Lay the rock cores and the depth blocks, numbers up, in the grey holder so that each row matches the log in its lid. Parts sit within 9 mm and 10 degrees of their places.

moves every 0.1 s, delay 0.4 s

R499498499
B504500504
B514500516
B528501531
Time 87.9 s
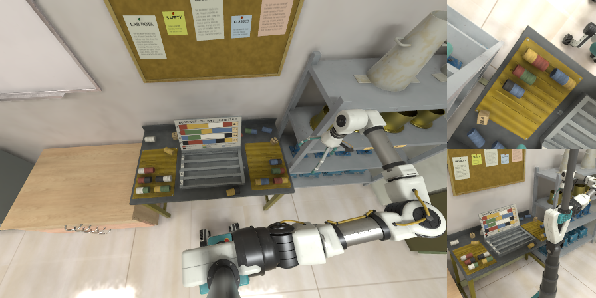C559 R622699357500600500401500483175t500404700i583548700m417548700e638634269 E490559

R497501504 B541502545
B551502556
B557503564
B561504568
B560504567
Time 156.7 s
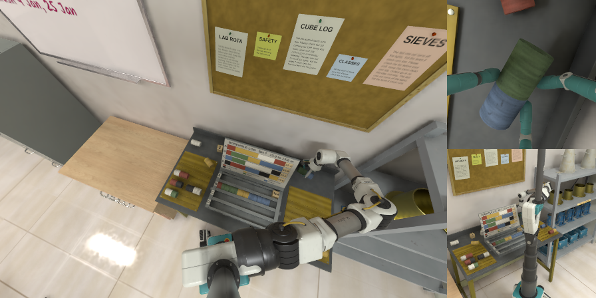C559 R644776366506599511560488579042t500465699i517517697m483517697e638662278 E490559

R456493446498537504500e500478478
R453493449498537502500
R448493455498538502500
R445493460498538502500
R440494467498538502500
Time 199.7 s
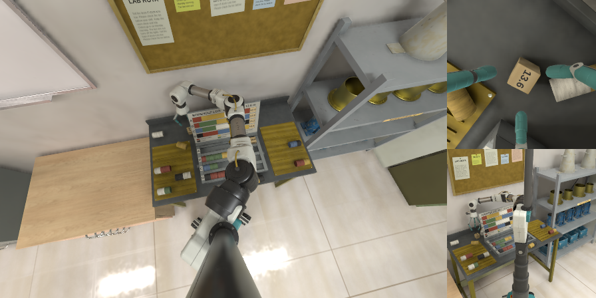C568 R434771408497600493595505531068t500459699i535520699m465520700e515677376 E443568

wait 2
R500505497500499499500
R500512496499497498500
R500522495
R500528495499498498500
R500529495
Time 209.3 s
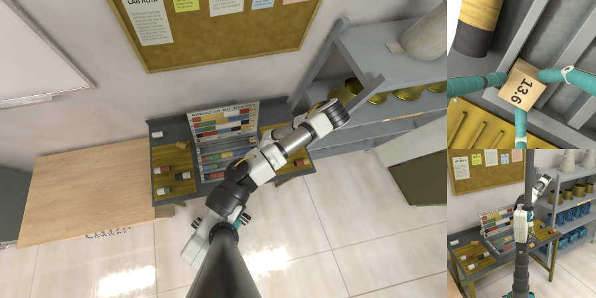C568 R564785333508600497480505598043t500474698i526514699m475514699e596631333 E443568

hold
hold
R499498499
R500498499
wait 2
Ri484496496
hold
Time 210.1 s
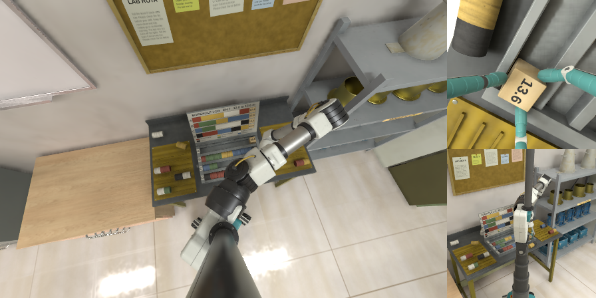C568 R565786333508600497480505598043t500474698i526514699m475514699e595631334 E443568

hold
Rt500502499i492498498m508498498
Rt500499500i500499500m501500500
Ri501500500m499500500
Rt500498500i501501500m499501500
Rt500498500i501502500m498501500
Rt500497500i502502500m498502500
Rt500493501i504503500m496503500
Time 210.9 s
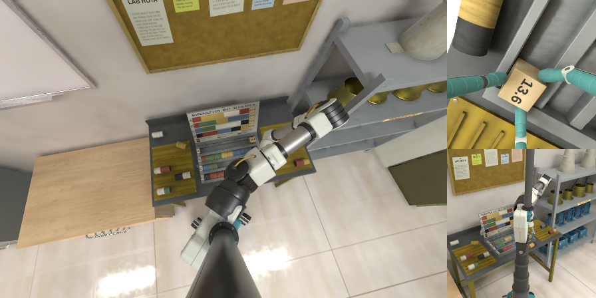C568 R565786334508600497480505598044t500474698i527514699m474514699e595631334 E443568

Rt500493501i503502500
Rt500495501
Rm499501500
R498496499t500499500
R498489499
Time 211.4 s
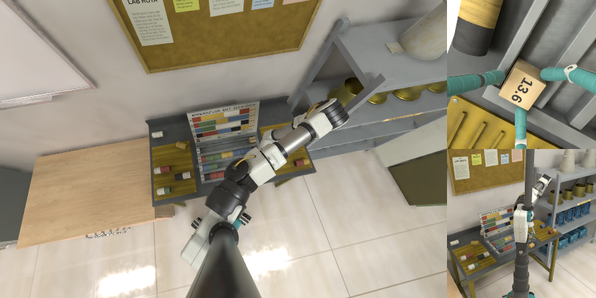C568 R565785334508600497480505598053t500469698i530517699m471516699e595631334 E443568

R497477499e501482488
R496464499
R492458500
R487460500
R474469502e497483493
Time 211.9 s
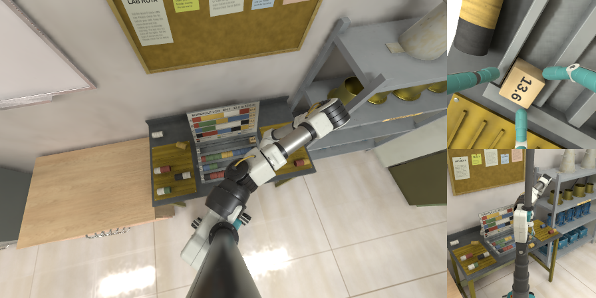C568 R565784333508600497480505598060t500464699i531518699m468518699e595630333 E443568

R458478503e499502504
R442486505500499501500e498519518
R434492505e494532531
R430497506501499501500e489540541
R429499506501500501500e482545547
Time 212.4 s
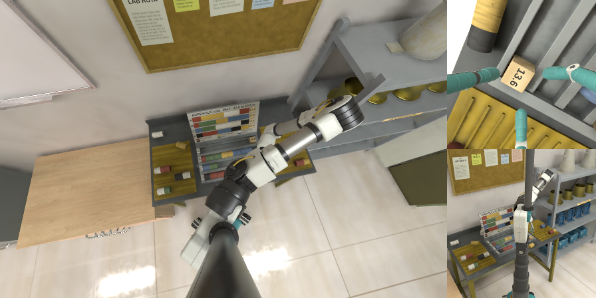C568 R557767335508600497480505598060t500464699i531518699m468518699e595618326 E443568

R428500506e476547550
R428500505501500501500
R428500505
R429501505
R429501505500500501500
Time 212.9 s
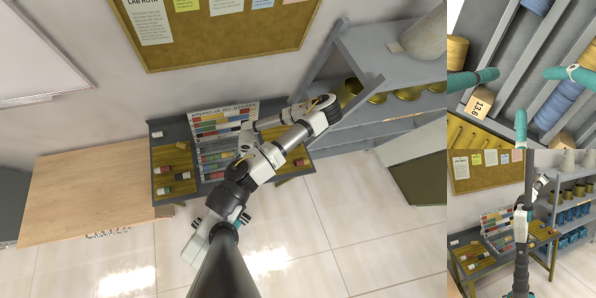C568 R531766337507600498479504598060t500464699i531518699m468518699e592630339 E443568

R429501504500500502500
R429501504
R430502503
R430502503501500501500
R430502502e440526521
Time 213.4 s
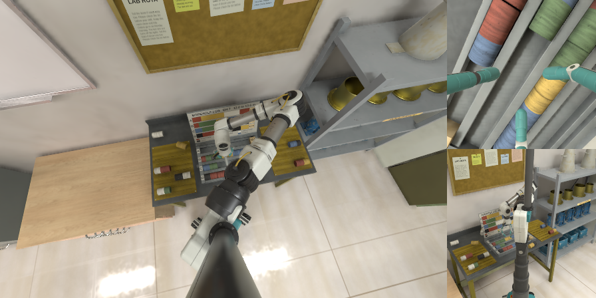C568 R501766339506600498479503598060t500464699i531518699m468518699e574651360 E443568

R430502501501499502500
R430502501
R430503500
R430503498501500502500
R431504494
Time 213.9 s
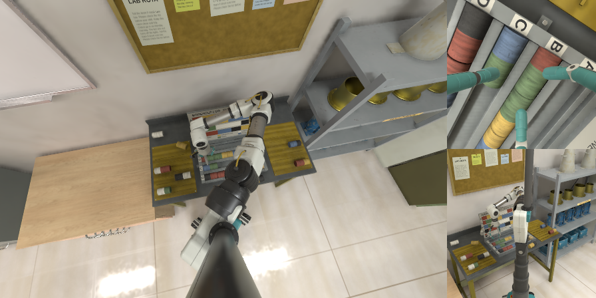C568 R471768341505600498479503598060t500464699i531518699m468518699e548667373 E443568

R431505491
R431505487501500502500
R432505485
R433506483
R433507481501499502500
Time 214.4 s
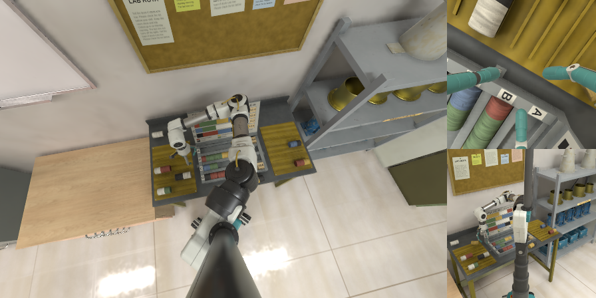C568 R441769341503600499478502598060t500464699i531518699m468518699e520676376 E443568

R435507481
R440506481
R450505483501500502500
R463503486
R477502491
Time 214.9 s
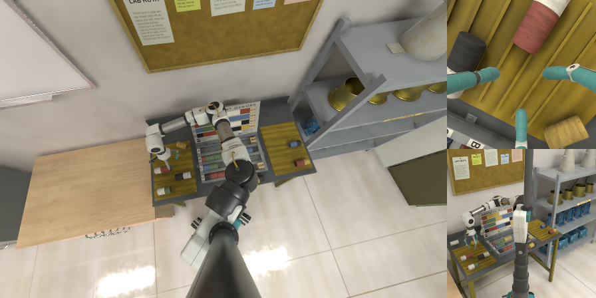C568 R409773334502600499478501597060t500464699i531518699m468518699e487684369 E443568

R489500495
hold
hold
hold
hold
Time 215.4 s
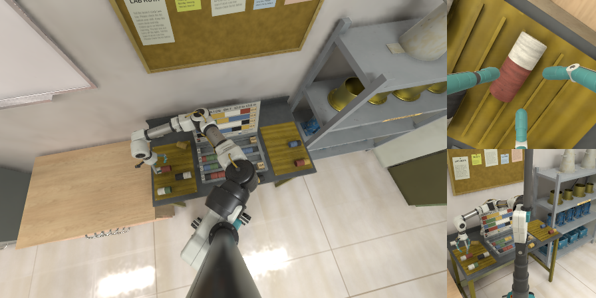C568 R394775330501600500478500597060t500464699i531518699m468518699e475686363 E443568

hold
R501499499
R502499499
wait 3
R501505498500501500500t500497500i503502500m497502500
R501513498t500492500i507504500m493504500
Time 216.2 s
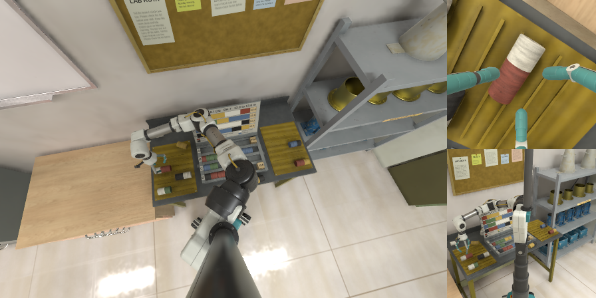C568 R394775330500600500478500597060t500464699i531518699m468518699e475686363 E443568

R501523499500502500500
R501528499
R501529499
R501526499
R501519499
R501513498
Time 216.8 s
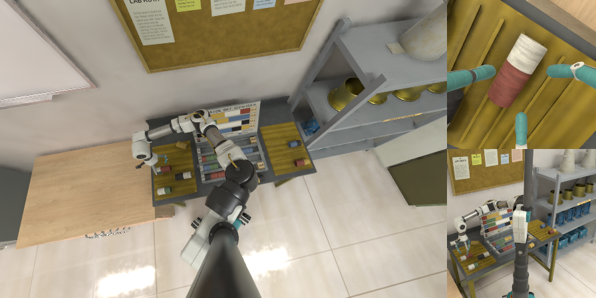C568 R394780330500600500479500598074t500456699i538521699m462522699e475689361 E443568

R500506498
hold
R500500499
hold
hold
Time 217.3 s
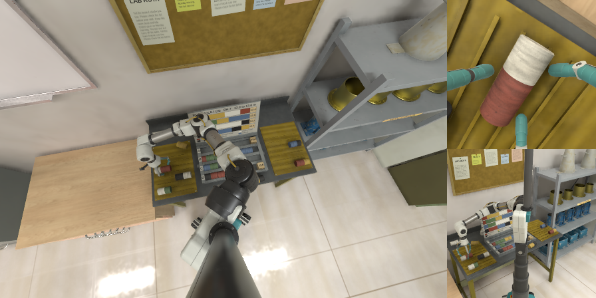C568 R394790330501600500480500598075t500456699i538522699m462522699e474692359 E443568

Rt500505500i495498500m505497500
Rt500511500i490495500m510495500
Rt500512500i490494500m510494500
Rt500511500i491494500m510495500
Rt500503499i496497499m504497499
Rt500510497i489492497m511492497
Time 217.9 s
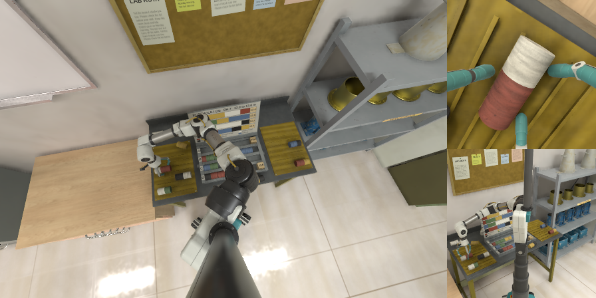C568 R394790330500600500480500598069t500459699i535520699m464520699e474693359 E443568

Rt500517495i481486494m518486494
Ri483487495m516487495
R500495498t500522495i485485495m514485495
R500488498i489485496m511485495
R500477498t500521496i490485496m511484496
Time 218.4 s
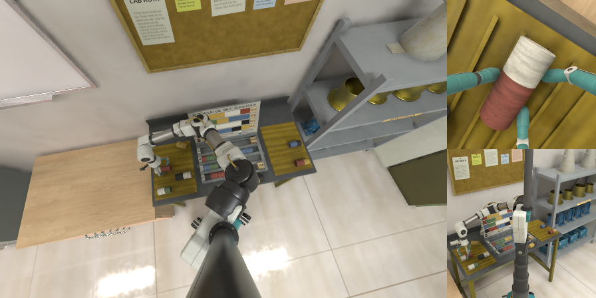C568 R394790330500600500480500598051t500465699i526517698m475517699e474693359 E443568

R500463499i491484496m510483496
R503456499
R507457501i492484496m509483496
R518464504
R532472510t500522495i493484496m508483496
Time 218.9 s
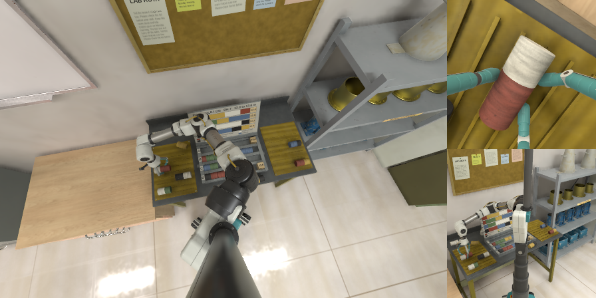C568 R394786330500600500480500598046t500465699i521516698m479516698e475691360 E443568

R547479516
R557486520i493484497m506483496
R562491521
R563494521i495484497m505483496
R563494521
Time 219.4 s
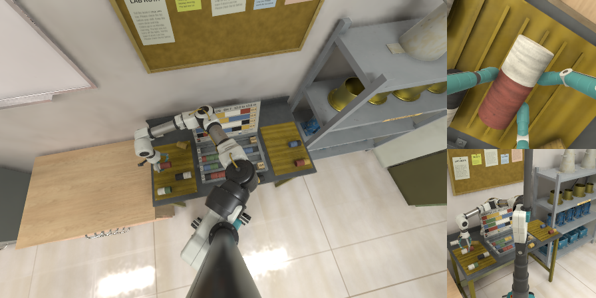C568 R401771332500600500480500598046t500464699i522514698m479514698e481684366 E443568

R563495521499500499500i484489494m516489494
R564495521
R564496521
R563496521i489485495m510487496
R563496521
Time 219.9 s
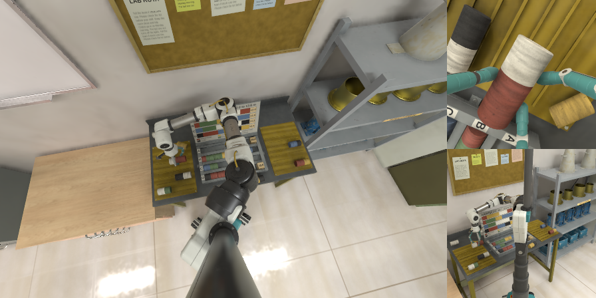C568 R430769343500600500480500598046t500463699i521514698m479514698e511678376 E443568

R563497521i492485496m508485496
R563497521
R564497521499500499500i493484496m507485496
R563497522
R564497522
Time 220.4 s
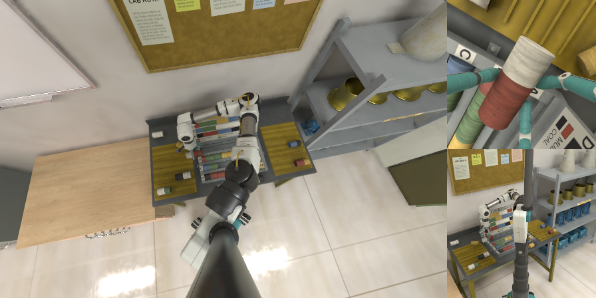C568 R454768352500600499480501598041t500464699i517516697m484515697e533672376 E443568

R563498522i493484496m506484496
R563499521
R563500521
R563500521499500499500i494484496m505484497e540472471
R563500522e537475470
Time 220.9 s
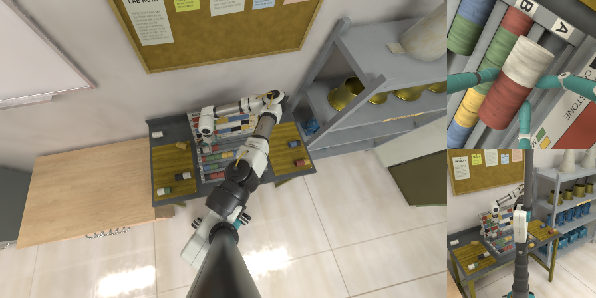C568 R481768361500600498480502598041t500464699i517515697m483515697e559660369 E443568

R563501522i495483496
R564502521
R561502520
R557502519t500523495i496483497m504484497
R547501515500500500500
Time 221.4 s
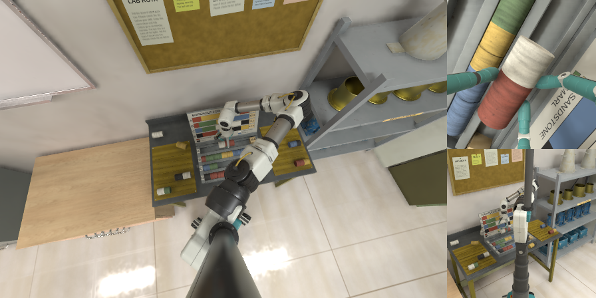C568 R508769371501600498480503598041t500464699i517515697m483514697e578648357 E443568

R535501511
R521499507m503484497
hold
hold
Ri497483497m502484497
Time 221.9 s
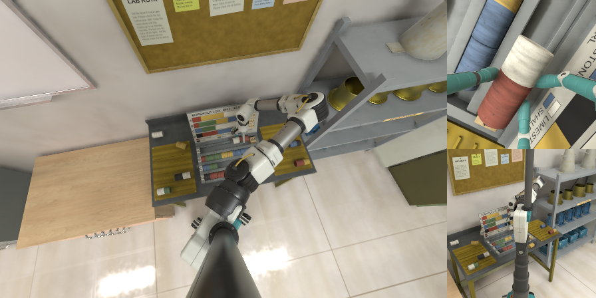C568 R532771380501600497480503598041t500463699i518514698m483514698e587639346 E443568

hold
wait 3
R498498498
hold
hold
hold
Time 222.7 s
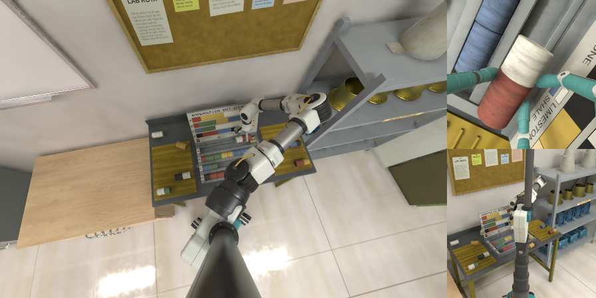C568 R536771382501600497480503598041t500463699i518514698m483514698e588637345 E443568

R498502499
R497509499500500499500
R498518498e493514511
R498523498
R499525498
R500523498
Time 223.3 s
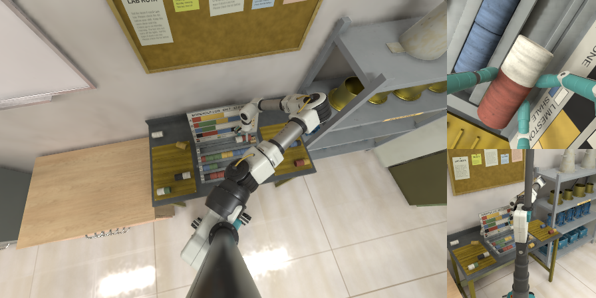C568 R535771382501600497480503598041t500463699i518514698m483514698e588637345 E443568

R501519498
R502515498
R503510498
R503506499
hold
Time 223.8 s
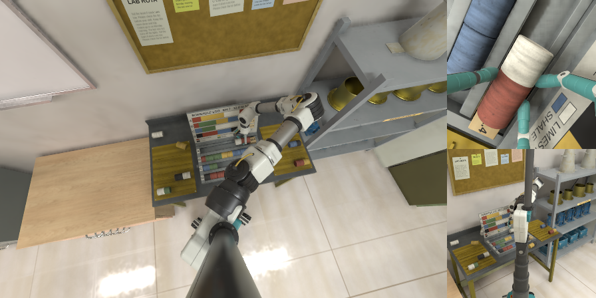C568 R535782381502600497480503598041t500463699i518514698m483514698e584643350 E443568

hold
hold
R499498498
Rt500524494m501484497
hold
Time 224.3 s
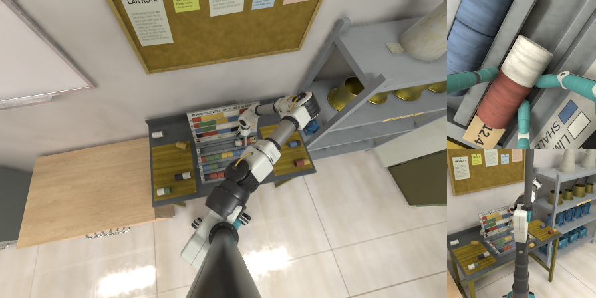C568 R536787382502600497480503598041t500463699i518514698m483514698e582645352 E443568

hold
R499499498t500512498i498493499m501493499
R499499497t500501500i501500500m501500500
Rt500499500i501501500m499501500
Rt500499500i503501500
Rt500499500m498501500
Rt500497500i503501500m497501500
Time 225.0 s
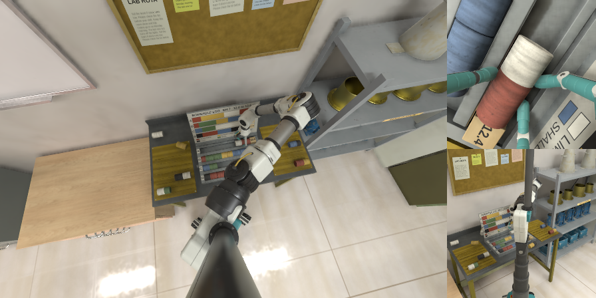C568 R536787382501600497480503598042t500462699i517514698m482513698e582645352 E443568

Rt500492500i515506501m487506501
Rt500491500i523509502m483507501
Rt500495500i524510501m484507501
Rt500501500i519509501m487506501
Rt500503500i514509501m490506501
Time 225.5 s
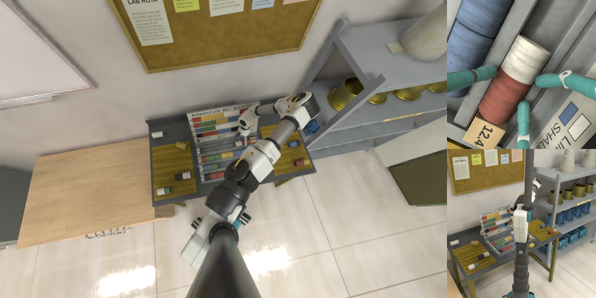C568 R536787381502600497480503598053t500457700i522516698m477516698e582645353 E443568

Rt500503500
R499500501t500502500i507508502m495506501
hold
Ri505508502m497506501
Ri503508501m498506500
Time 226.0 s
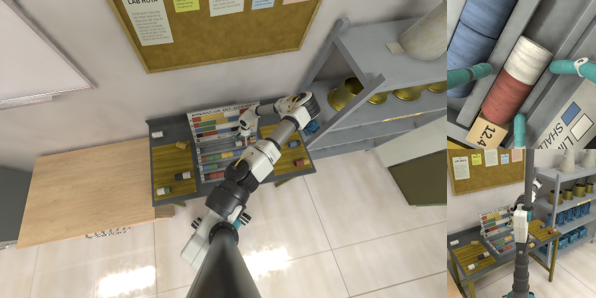C568 R536787381502600497480503598079t500454700i542520699m460520699e583645353 E443568

R498497501m499506500
R498490502i502508501m500506500
R498479503i501508501
R497465503i499507500m501505500
R496459502i498506500
R493462498500501499500i496497499m502497500e511490486
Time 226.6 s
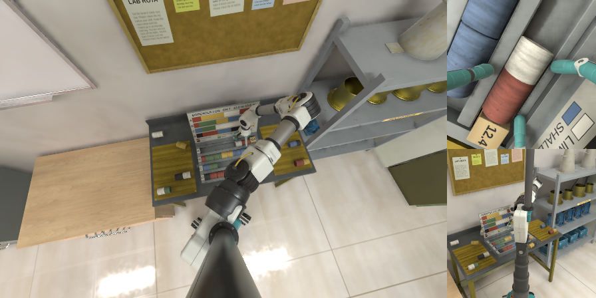C568 R536787381501600497480503598080t500455700i543522700m459522700e583645353 E443568

R482469494500503499500i496494499m502496500
R466476490501506500500i497494500m502496500
R451483486501508500500i498497500
R441489482501510500500
R436494480501511499500
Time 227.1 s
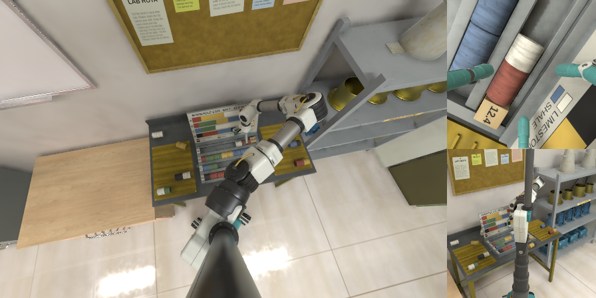C568 R535774382502600497480503598082t500455700i542528700m460526700e587639347 E443568

R434496480502512499500
R433498480502513500500
R433498481502513500500
R433498482501514501500
R433497483501515501500
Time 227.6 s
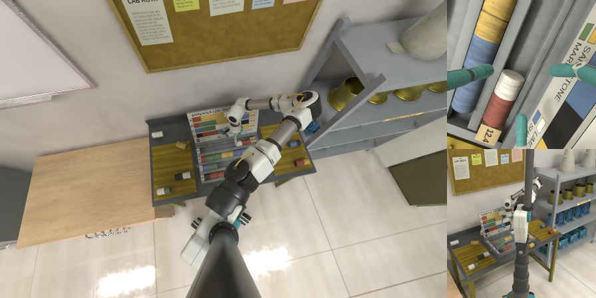C568 R516767376502600498492502600076t500455700i538522700m462522700e582643352 E443568

R433497485501516502500
R433497486501517502500e450526523
R433496488501518503500
R433495491500519503500
R433495495500521503500
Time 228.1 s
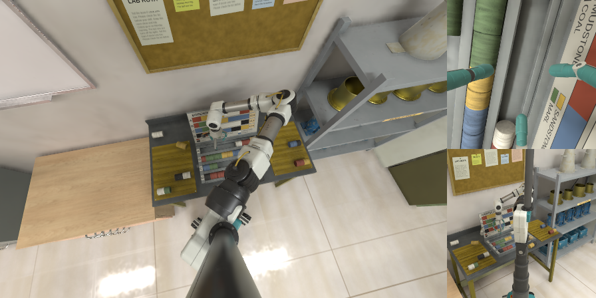C568 R487767369502600500512500599076t500455700i538522700m462522700e566656366 E443568

R434496502500524503500
R436495512500527502500
R440496524500529501500
R446496535500531500500
R454497545501532499500
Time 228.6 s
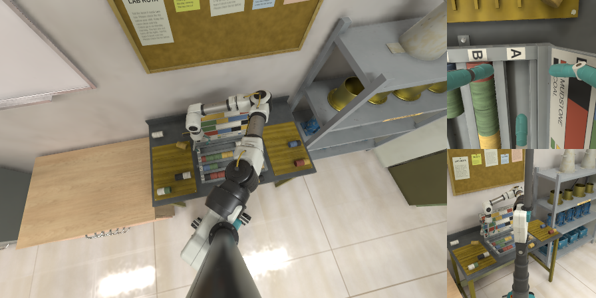C568 R458766365499600500538500592076t500455700i538522700m462522700e543667375 E443568

R461497553502532498500
R470498559502531497500
R481501561502532497500
R494504562502534498500
R511508559502536499500
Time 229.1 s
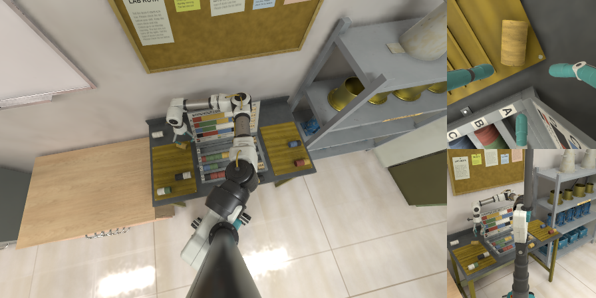C568 R433765376499600500574501568076t500455700i538522700m462522700e521674377 E443568

R528512553502536500500
R543515545502535501500
R553517536501532502500
R557517527500528503500
R556517519500523503500
